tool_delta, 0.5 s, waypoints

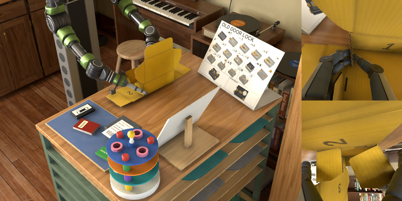R -117 1124 1638, 67 57 47, -57 0 82, 126, tips 0 -102 128, 12 102 129, -12 113 118. L 41 1124 1738, 54 65 -54, -70 0 -71, 0, tips 0 7 146, 12 -10 147, -12 -7 146. Base. Camera 1160, -2 60 80, 100 4 0

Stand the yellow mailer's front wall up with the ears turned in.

R500495502500500501500t500517512i500482512m500490510 L495501503500499500500t500490496i500514495m500507497 B500500500
